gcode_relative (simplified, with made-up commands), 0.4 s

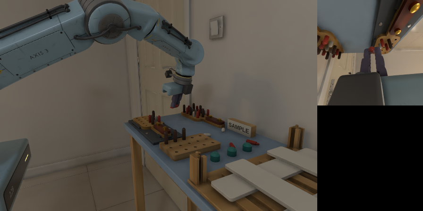R 700 115 105, -11 31 -94, -94 -33 0, 10. Base. Camera 341 -554 278, 38 90 -23, 92 -40 -4

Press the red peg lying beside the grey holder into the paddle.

G91 G1 X-12.9 Y32.2 Z1.6 A-15.5 B-5.3 C3.5 S0.4
